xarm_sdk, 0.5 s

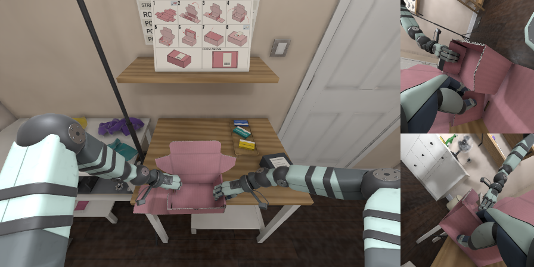R 435 -96 812, 0 27 -96, -1 96 27, 26, tips 12 30 104, 17 68 105, 3 68 106, -11 68 103. L 481 114 824, 34 0 -94, 1 100 0, 0, tips 13 -35 104, 17 -46 105, 4 -42 105, -9 -38 101. Base. Head 0 42. Camera 138 0 1454, 74 0 -67, 0 -100 0
right.set_servo_cartesian([434.7, -96.3, 812.5, 164.6, 0.1, -179.7])
right.set_gripper_position(270)
right.move_thumb(12.5, 30.1, 104.5)
right.move_index(17.2, 68.2, 105.1)
right.move_middle(3.0, 68.4, 105.7)
right.move_ring(-10.8, 67.9, 102.6)
left.set_servo_cartesian([480.7, 113.5, 823.8, 180.0, 20.2, 179.4])
left.set_gripper_position(0)
left.move_thumb(12.6, -34.6, 104.1)
left.move_index(17.2, -45.9, 105.0)
left.move_middle(4.3, -42.3, 105.3)
left.move_ring(-9.3, -38.0, 101.2)
base.move(0.0, 0.0, 0.0)
head.move(0.1, 41.9)

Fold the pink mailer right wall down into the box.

right.set_servo_cartesian([434.6, -99.1, 813.3, 160.4, 0.0, -179.6])
right.set_gripper_position(3)
right.move_thumb(15.8, 56.3, 90.8)
right.move_index(17.2, 49.6, 102.2)
right.move_middle(4.0, 58.1, 102.6)
right.move_ring(-9.8, 61.6, 100.9)
left.set_servo_cartesian([481.3, 114.3, 821.0, 179.9, 20.0, 179.4])
left.set_gripper_position(3)
left.move_thumb(8.0, -59.9, 90.4)
left.move_index(16.5, -27.9, 96.0)
left.move_middle(4.3, -36.9, 102.6)
left.move_ring(-8.8, -33.1, 96.9)
base.move(0.1, 0.0, 0.0)
